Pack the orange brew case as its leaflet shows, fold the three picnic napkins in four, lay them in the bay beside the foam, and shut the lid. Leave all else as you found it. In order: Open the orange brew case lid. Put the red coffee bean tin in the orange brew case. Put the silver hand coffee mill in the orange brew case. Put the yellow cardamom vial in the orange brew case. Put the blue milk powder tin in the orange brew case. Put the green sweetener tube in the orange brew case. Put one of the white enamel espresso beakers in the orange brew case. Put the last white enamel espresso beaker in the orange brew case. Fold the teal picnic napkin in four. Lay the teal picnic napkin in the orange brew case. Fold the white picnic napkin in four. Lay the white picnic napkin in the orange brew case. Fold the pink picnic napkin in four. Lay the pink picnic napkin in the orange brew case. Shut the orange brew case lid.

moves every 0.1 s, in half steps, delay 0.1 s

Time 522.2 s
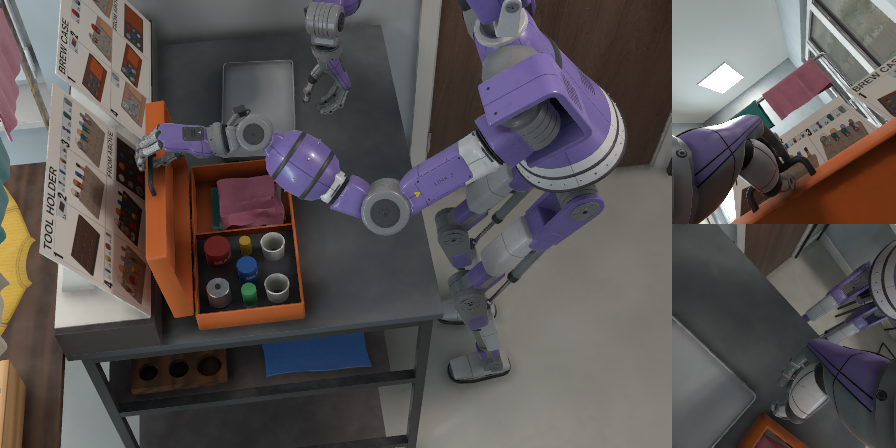C554 R486891619444579474579560511020t515529624i521565626m504564625r488565622e519835693 L408854546430571491570571509012t515467624i521440625m504440626r487439621e524863524

Lt500496500i500505500m500506500r500505500
Lt500496500i500505500m500506500r500505500
Lt500496500i500505500m500506500r500505500
Lt500496500i500506500m500501499r500499500
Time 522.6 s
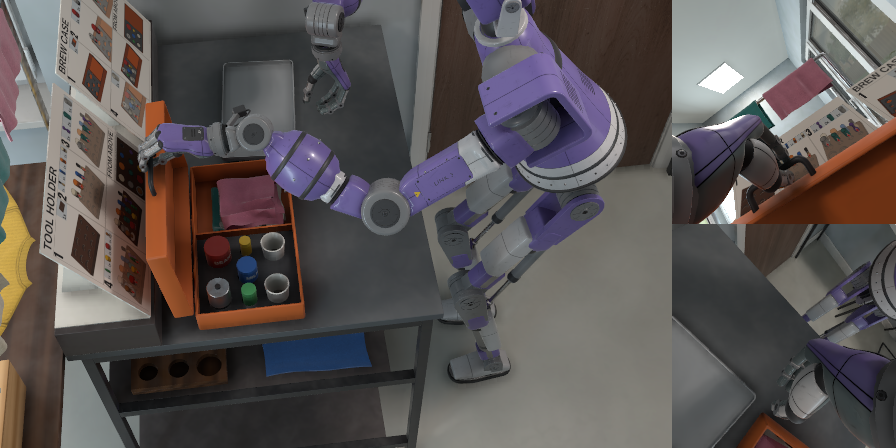C554 R486891619444579474579560511020t515529624i521565626m504564625r488565622e519835693 L408853546430571491570571509003t515463625i521445626m504446626r487443622e524863524

Lt500497499i500502499m500502499r500501500
Lt501491496i500505497m501502498r500502499
Lt502485494i499508496m501505498
Lt502484494i499508496r500503499
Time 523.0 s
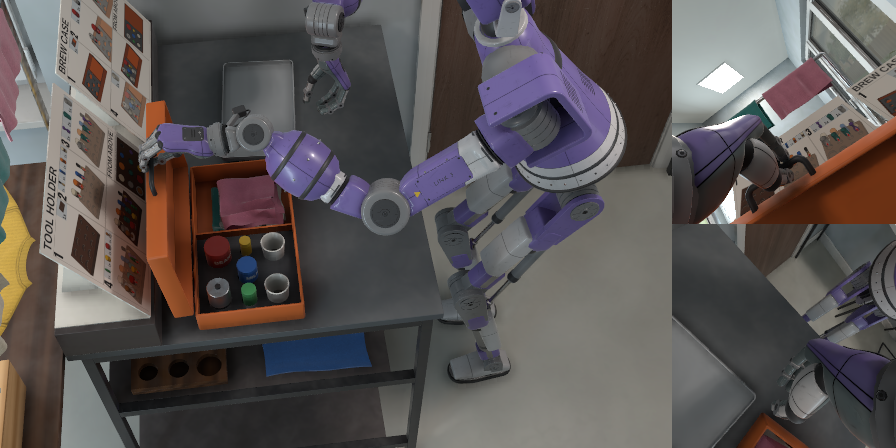C554 R486891619444579474580560511020t515529624i521565626m504564625r488565622e519835693 L408854546430571491571570509000t516460623i521447625m504448625r487444622e524863524

Lt501486495
L500496500i499508497r501503499
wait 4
L501494499
L501492499
hold
hold
L507492501
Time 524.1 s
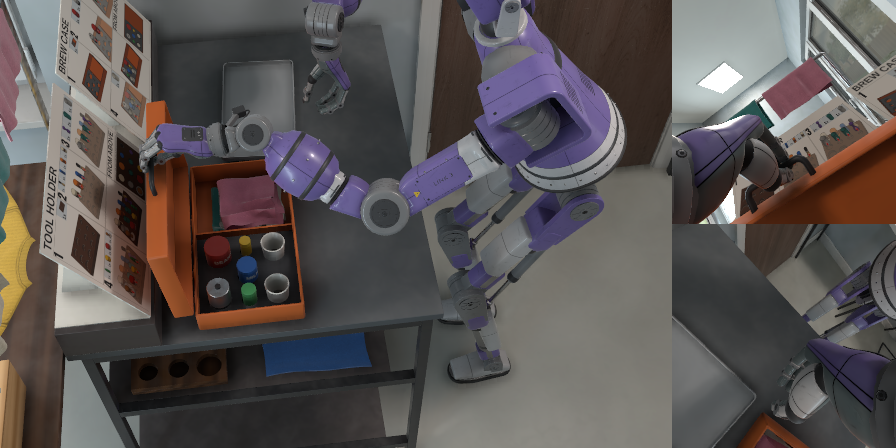C554 R486891619444579474580560511020t515529624i521565626m504564625r488565622e519835693 L408854546430571491571570509000t515461624i520448625m505450625r488446621e524863524

L514492502
L523492502
L527490503501500499500
L533492503
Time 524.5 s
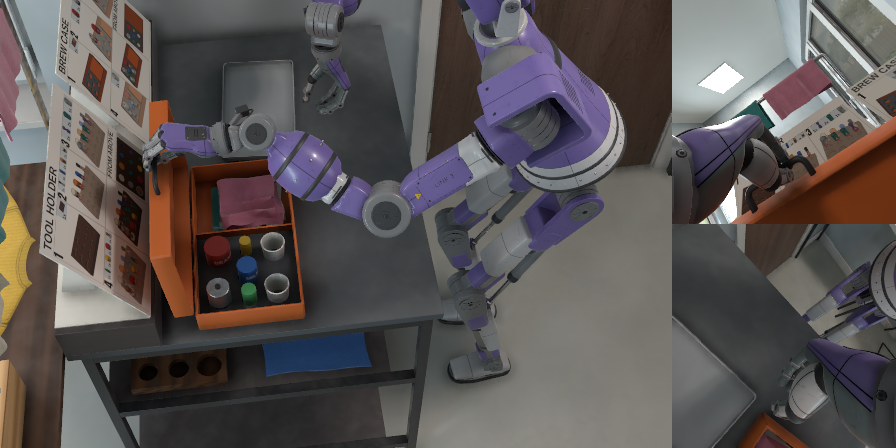C554 R486891619444579474580560511020t515529624i521565626m504564625r488565622e519835693 L411853546430571491570570509000t515461624i520449625m505450625r488446621e525865522

L537492504500500497500i500506497m500501499
L541492506t502484494m500501500
L545490504500500497500
L547492506500500497500
